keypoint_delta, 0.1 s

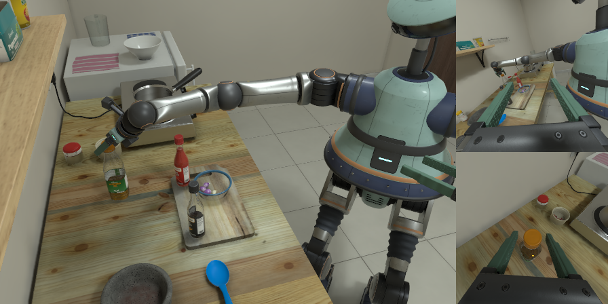R -361 613 874, -62 68 39, 53 -1 85, 60. L 377 455 569, -61 7 79, 78 21 59, 80. Camera 808, -1 59 81, 100 1 0

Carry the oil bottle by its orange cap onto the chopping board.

R498503502521500534479500466 L500500500
